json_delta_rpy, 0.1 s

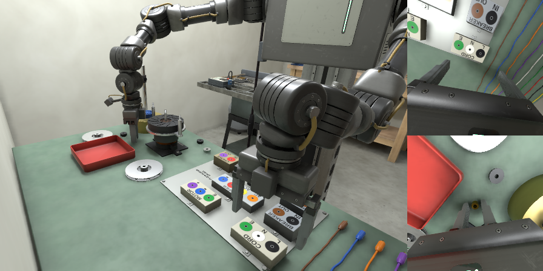R 505 -460 877, 0 0 -100, -67 -74 0, 27. L 641 153 959, 0 0 -100, 0 100 0, 110. Base. Camera 956 278 1253, -69 -60 -40, -67 74 3

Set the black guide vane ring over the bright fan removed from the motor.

{"right": {"position": {"x": -0.7, "y": 0.7, "z": 11.8}}}
